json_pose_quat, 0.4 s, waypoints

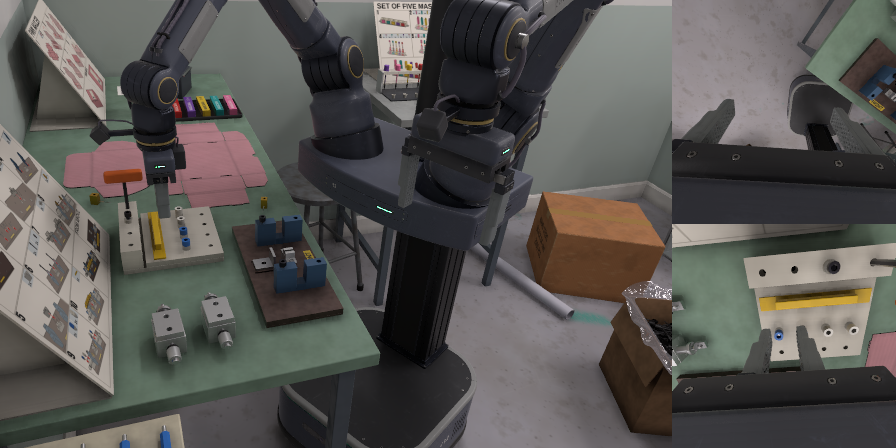R 518 -191 111, -1 0 -100, -48 -87 0, 28. L 433 318 287, 0 0 -100, 0 -100 0, 110. Base. Camera 995 594 633, -67 -53 -52, -66 75 7
{"right": {"position": [0.518, -0.191, 0.111], "rotation": [0.000, 0.968, -0.250, -0.003], "gripper": 0.028}, "left": {"position": [0.433, 0.318, 0.287], "rotation": [0.001, 1.000, 0.000, -0.001], "gripper": 0.110}, "base": [0.000, 0.000, 0.000]}

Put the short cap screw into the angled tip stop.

{"right": {"position": [0.543, -0.273, 0.097], "rotation": [-0.001, 0.968, -0.250, 0.001]}, "left": {"position": [0.433, 0.317, 0.287], "rotation": [0.000, 1.000, 0.000, 0.000]}}
